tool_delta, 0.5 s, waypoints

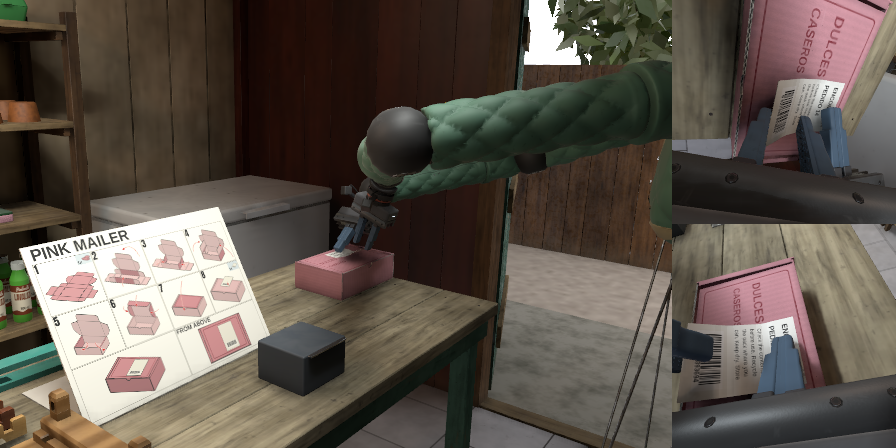R 18 452 1617, -48 63 -61, -79 0 62, 0. L 79 422 1564, -27 94 20, -75 -33 57, 28. Base. Camera 538, 0 23 97, 100 -2 0

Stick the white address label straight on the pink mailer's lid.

R500500460501499499514 L500504518531500500501 B500500500
